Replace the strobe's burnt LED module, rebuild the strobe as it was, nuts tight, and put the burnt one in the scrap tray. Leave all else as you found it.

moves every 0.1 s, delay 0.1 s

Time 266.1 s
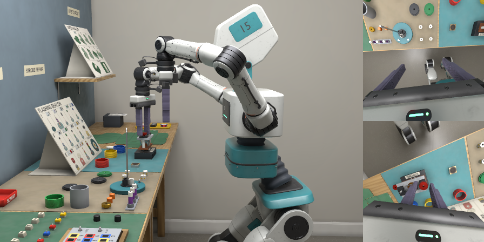C509 R457588740500600500456500410041e504523799 L485558656500600500495500600128e538505604

R500500500500442500500e497507502
R500500500500442500500
R500500500500442500500
R500500500500442500500
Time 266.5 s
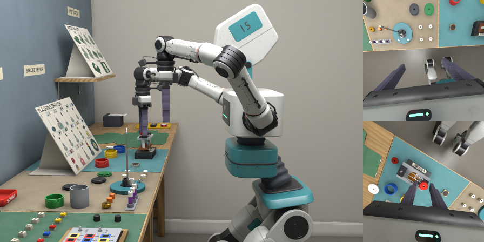C509 R457588740500600500552500414041e501528800 L485558656500600500495500600128e538505604

R500500500499442500500e498506502
R500500500500442500500
R500500500500442500500
R500500499500442500500
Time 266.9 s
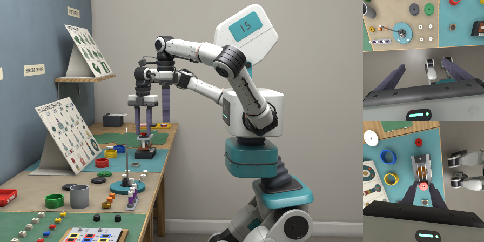C509 R457588740500600500597500475041e501530800 L485558656500600500495500600128e538505604

R500500500500442500500
R500500500500442500500e498505500
R500500500500443500500
R500500500500443500500
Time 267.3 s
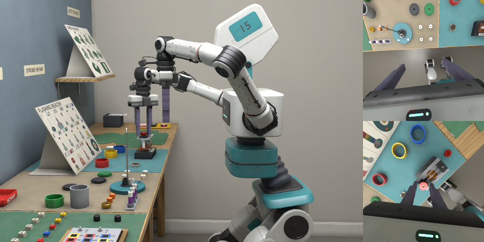C509 R457588740500600500580500560041e499534800 L485558656500600500495500600128e538505604

R500501500501442500500
R500500500500442500500
R500500500500442500500e499504500
R500500500500446500460
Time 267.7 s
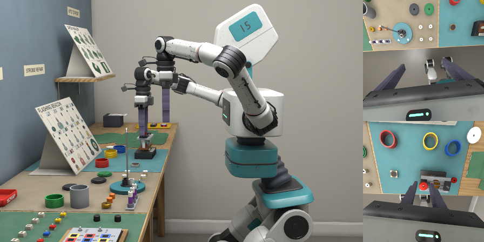C509 R457588740500600500505500600041e498537800 L485558656500600500495500600128e538505604

R500499500500466500500
R500500500
hold
R500501500501500500500
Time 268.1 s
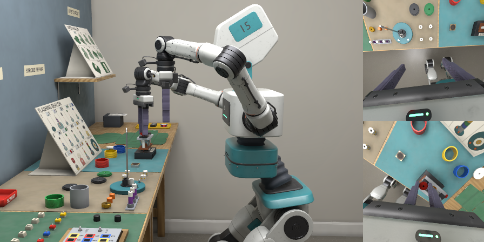C509 R457588740500600499454501589029e498538800 L485558656500600500495500600128e538505604

hold
hold
hold
R500501501500525500500
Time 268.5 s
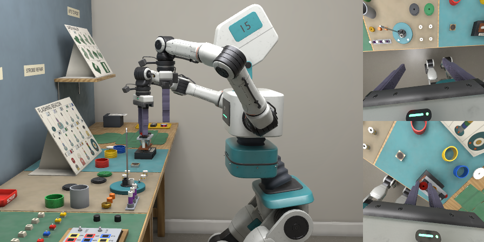C509 R457588740500600500454500589028e498538800 L485558656500600500495500600128e538505604

R500501500500550500500
R500501500500557500500e503492501
R500501500500558500500
R500501500500558500500
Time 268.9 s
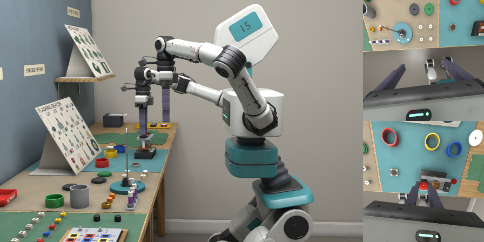C509 R457588740500600500522500597028e499536800 L485558656500600500495500600128e538505604

R500501500500558500500
R500501500500558500500
R500501500500558500500e502493499
R500501500500558500500
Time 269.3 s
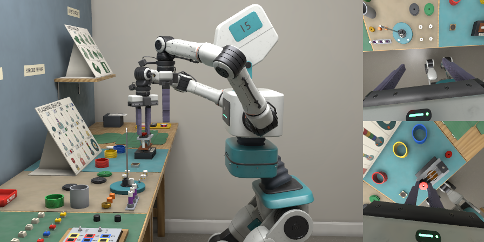C509 R457588740500600500590500544028e499534800 L485558656500600500495500600128e538505604

R500501500500558500500
R500501500500558500500e503491499
R500501500500558500500
R500501500500558500500
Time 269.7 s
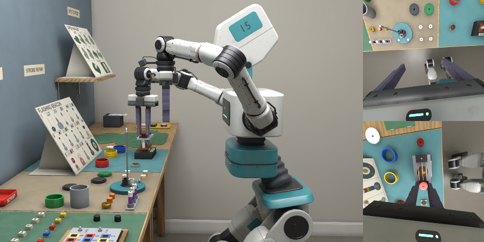C509 R457588740500600500591500458028e501530800 L485558656500600500495500600128e538505604

R500501500500558500500
R500501500500558500500e504490498
R500501500500558500500
R500501500500558500500
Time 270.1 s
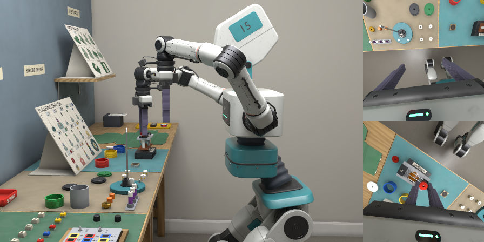C509 R457588740500600500525500403028e502527799 L485558656500600500495500600128e538505604

R500501500500558500500
R500501500500558500500
R500501500500558500500e505489497
R500501500500558500500
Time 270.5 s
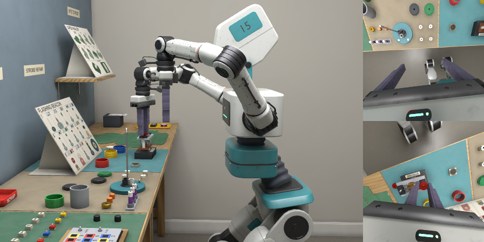C509 R457588740500600500441500419028e503523799 L485558656500600500495500600128e538505604

R500501500500558500500
R500501500500558500500
R500501501500554500512
R500501501500534500500e504491497
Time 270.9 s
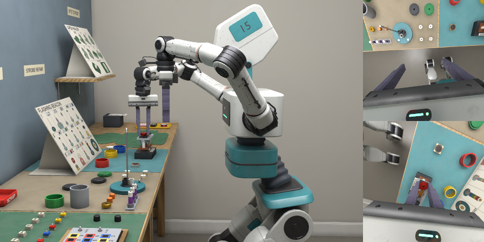C509 R457588740500600500400500494028e505519797 L485558656500600500495500600128e538505604

hold
hold
R500500499
hold
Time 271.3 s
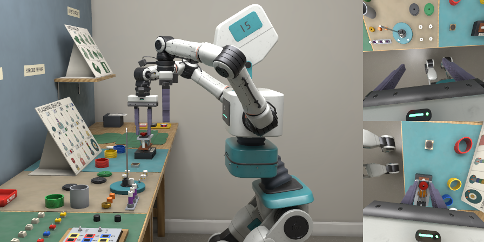C509 R457588740500600500401500514040e507516796 L485558656500600500495500600128e538505604

R500500500500500500500
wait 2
R500500500500475500500
R500500500500451500500
R499500500500443500500
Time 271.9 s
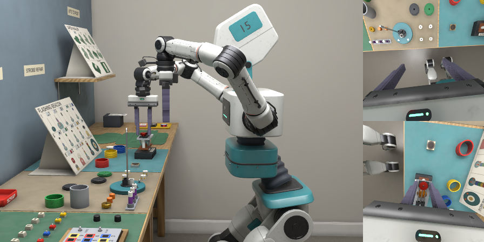C509 R457588740500600500401500488040e505519797 L485558656500600500495500600128e538505604

R500500500500442500500
R500500500500442500500
R500500500500442500500e497508503
R500500500500442500500
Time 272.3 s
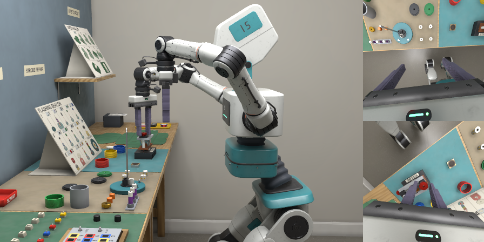C509 R457588740500600500437500422040e504523798 L485558656500600500495500600128e538505604

R500500500500442500500
R500500500500442500500
R500500500499442500500
R500500500499442500500e498506502
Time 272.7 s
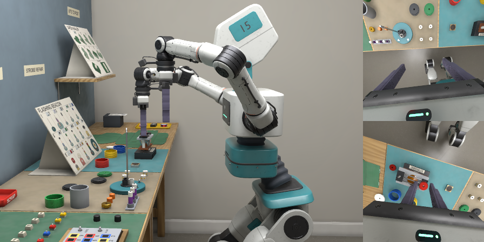C509 R457588740500600500521500402040e502527799 L485558656500600500495500600128e538505604

R500500500500442500500
R500500500500442500500
R500501500500442500500
R499500500500442500500
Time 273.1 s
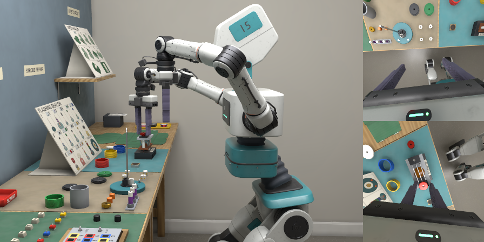C509 R457588740500600500589500455040e501530800 L485558656500600500495500600128e538505604

R500500500500442500500e498504499
R500500500500443500500
R501500500500442500500
R500500500500442500500
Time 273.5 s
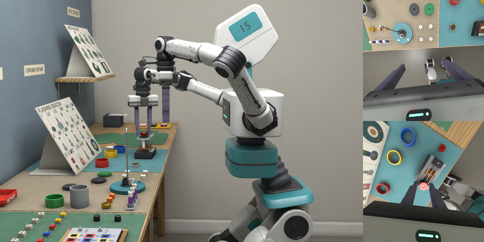C509 R457588740500600500592500540040e500533800 L485558656500600500495500600128e538505604

R500500500500442500500
R500500500500442500500
R500500500500442500500e499503500
R500500500500442500500
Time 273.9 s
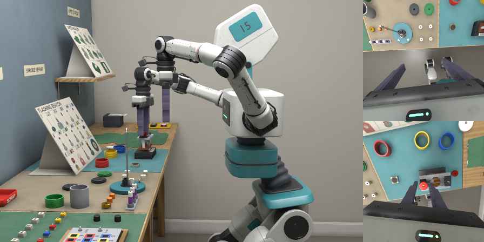C509 R457588740500600500527500596040e499537801 L485558656500600500495500600128e538505604

R500500500501446500460
R500500500501467500500
R500500500500489500500
hold
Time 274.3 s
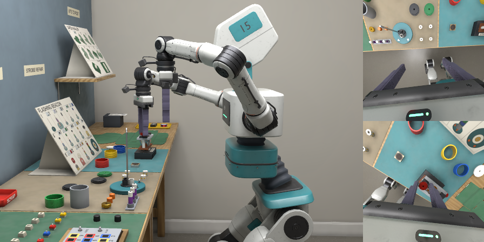C509 R457588740500600500456500590029e498538800 L485558656500600500495500600128e538505604

hold
hold
R500501500500523500500
R500501500500545500500
R500501500500552500500e502494500
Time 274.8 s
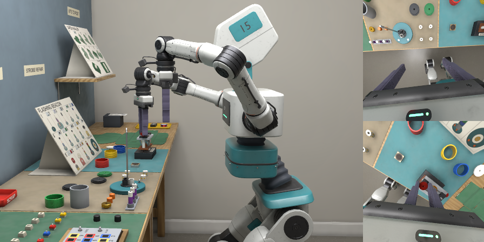C509 R457588740500600500468500595029e498538800 L485558656500600500495500600128e538505604

R500501500500553500500
R500502500500554500500
R500502500500553500500
R500502500500553500500e503493501
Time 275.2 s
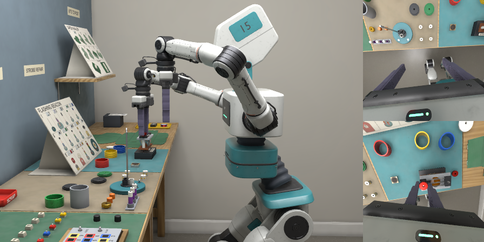C509 R457588740500600500546500589029e499536800 L485558656500600500495500600128e538505604

R500503501500553500500
R500503501500553500500
R500503500500553500500
R500503500500554500500
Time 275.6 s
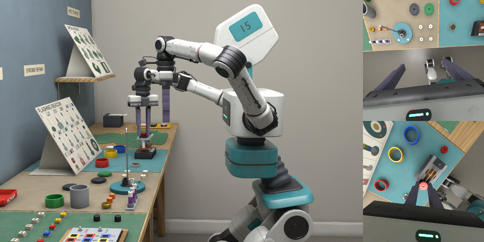C509 R457588740500600500596500528029e500533800 L485558656500600500495500600128e538505604

R500504500500554500500e503493500
R500504501500553500500e503492500
R500504501500553500500e503493500
R500505501500553500500
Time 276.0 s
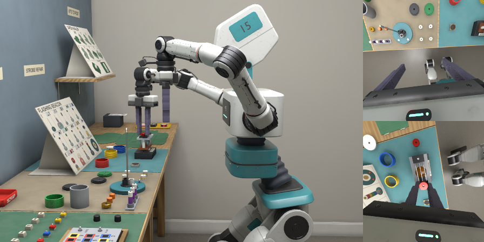C509 R457588740500600500580500441029e501529800 L485558656500600500495500600128e538505604

R500505500500553500500
R500505500500553499500
R500505500500550499500
R500505500500531500500
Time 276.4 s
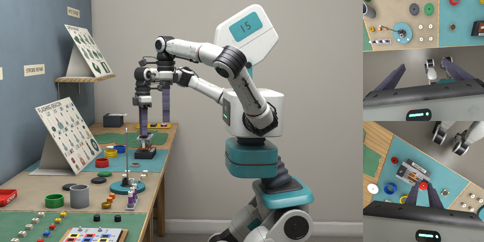C509 R457588740500600500513500401029e502527800 L485558656500600500495500600128e538505604

hold
R500505500500501499500
hold
hold
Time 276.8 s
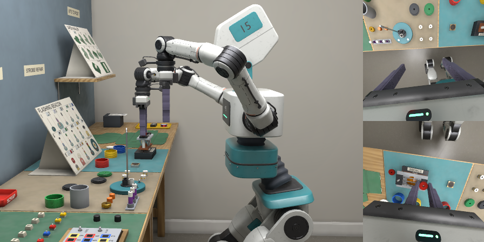C509 R457588740500600500494500400029e502526799 L485558656500600500495500600128e538505604

R500505500500500500512
hold
hold
hold
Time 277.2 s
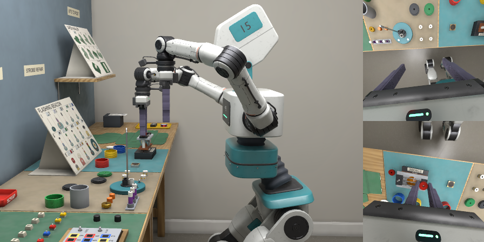C509 R457588740500600500494500400030e502526799 L485558656500600500495500600128e538505604

R500502500500499500500
hold
R500498500
R500491500
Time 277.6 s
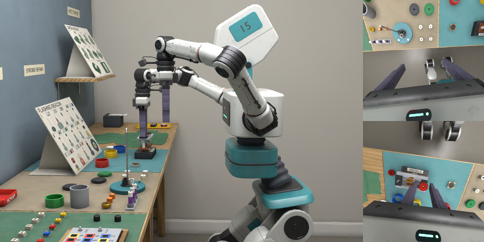C509 R457590740500600500495500400041e502527800 L485558656500600500495500600128e538505604

R500482501
R500479503500498500500
R501482506500495500500e505491501
R501488512500485500500
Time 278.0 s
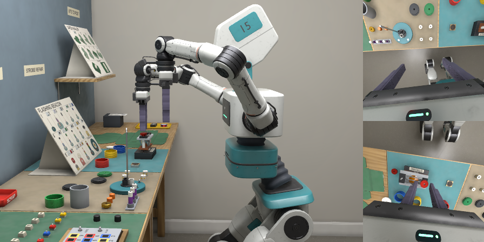C509 R457581741500600500498500400041e504523799 L485558656500600500495500600128e538505604

R502494519500472500500
R502500527500460500500
R503502535500453500500
R503502538500450500500
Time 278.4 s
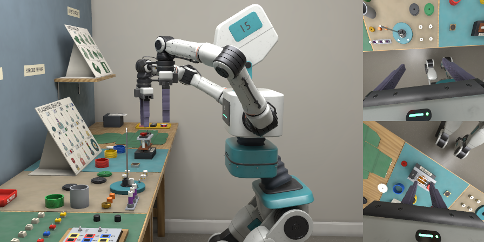C509 R458580751500600500544500410041e506525805 L485558656500600500495500600128e538505604

R504502537501449500500e512511524
R504504534501451499500e512509520
R502505530500456500500
R502508522500467500500
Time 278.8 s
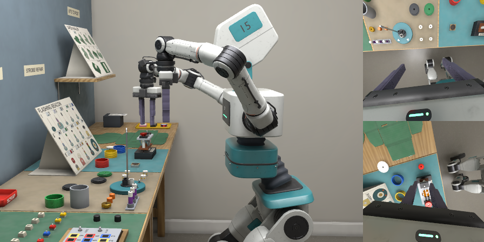C509 R459581767500600500593500464041e511531816 L485558656500600500495500600128e538505604

R502511515501478500500
R501521512501484499500
R501531512500486499500
R501539513500487500500
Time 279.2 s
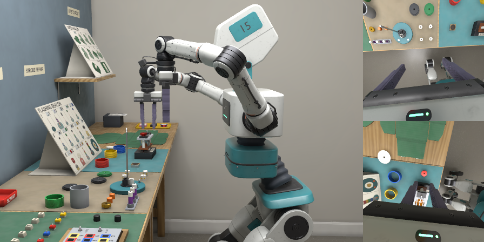C509 R460589774500600500600500497041e514536822 L485558656500600500495500600128e538505604

R501540511500487500500
R501533508500489500500
R501523505500492500500
R500511503
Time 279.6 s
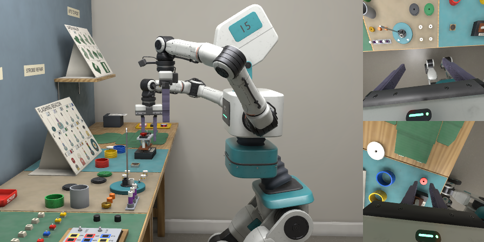C509 R460604778500600500599500515041e516544826 L485558656500600500495500600128e538505604

Re502497501
hold
hold
hold
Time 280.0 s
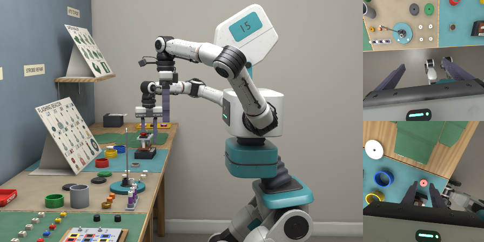C509 R460606779500600500599500517041e517544827 L485558656500600500495500600128e538505604

R500506500
R501512500
R501514500500499500500
R500513500
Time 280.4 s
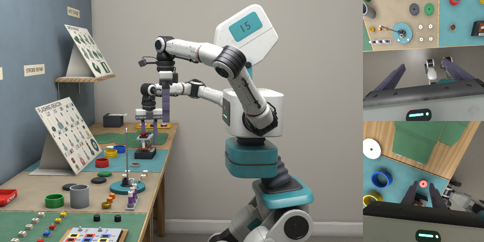C509 R460609779501600500599499517041e517545827 L485558656500600500495500600128e538505604

R500512500
R500510500
hold
R500501500
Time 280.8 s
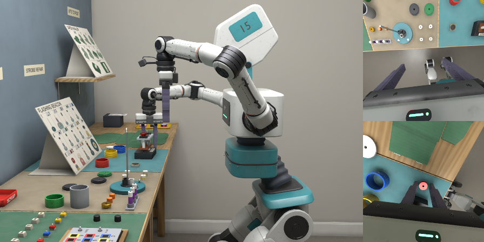C509 R460614779500600500598500517041e517547828 L485558656500600500495500600128e538505604

R500500500500500500460
hold
hold
hold
hold
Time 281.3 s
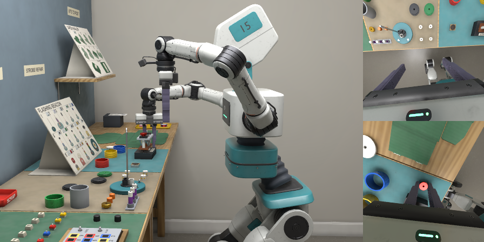C509 R460614779500600500598500517029e517547828 L485558656500600500495500600128e538505604

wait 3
R499490499500497501500
R499479497500494500500
R500467496500490500500
R500458495500486500500
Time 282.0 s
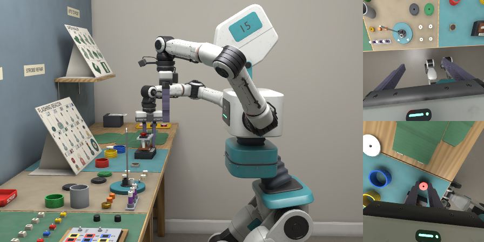C509 R460610778500600500598500522029e517545827 L485558656500600500495500600128e538505604

R500452495500484500500
R499452495500485500500e496480490
R499461493500487500500e495481489
R500472491501488499500
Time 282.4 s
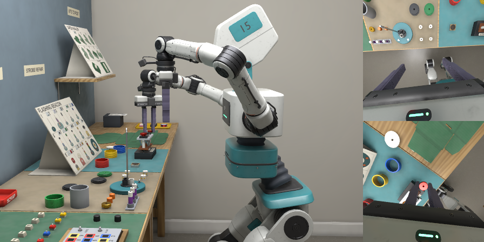C509 R460590776499600500590501543029e516538824 L485558656500600500495500600128e538505604

R500484492501485499500
R499492494500479500500
R499495492499469500500
R499495489500459500500
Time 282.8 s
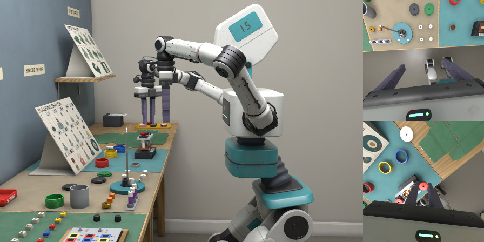C509 R460581772500600500577500564029e513535820 L485558656500600500495500600128e538505604

R498496487500452500500
R498497485500450500500e495494491
R499500486500451500500e497491492
R499501488500455501500e496496494
